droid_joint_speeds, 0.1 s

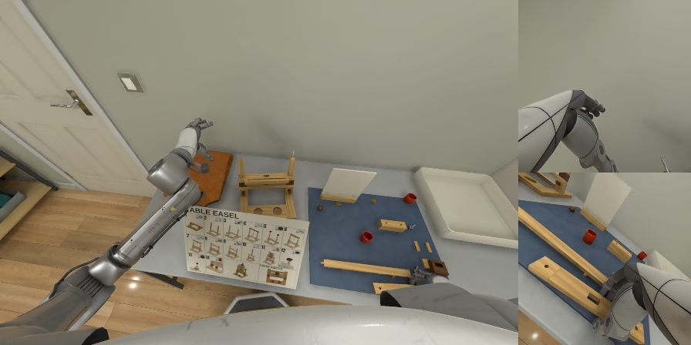R joints -51 50 -6 90 -38 3 88, 154 -584 31, 0 0 -100, 99 -16 0, 42, tips 14 23 133, 25 81 135, 6 81 135, -11 43 70. L joints 18 29 -37 117 -17 -48 69, 652 110 363, 59 -36 -72, -78 -5 -62, 104, tips 9 10 133, 25 -112 135, 6 -113 135, -11 -113 131. Torso joints 883. Base. Camera 127 -10 826, 62 -6 -78, -11 -99 0

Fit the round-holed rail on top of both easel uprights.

[0.03, -0.02, -0.01, -0.04, 0.00, 0.02, -0.02, 0.54, 0.000, 0.000, 0.000, 0.000, 0.000, 0.000, 0.000, 0.000, 0.000, 0.000, 0.000, 0.000, 0.00, 0.00, 0.00, 0.00, 0.00, 0.00, 0.00, 0.00, 0.000, 0.000, 0.000, 0.000, 0.000, 0.000, 0.000, 0.000, 0.000, 0.000, 0.000, 0.000, 0.000, 0.000, 0.000, 0.00]
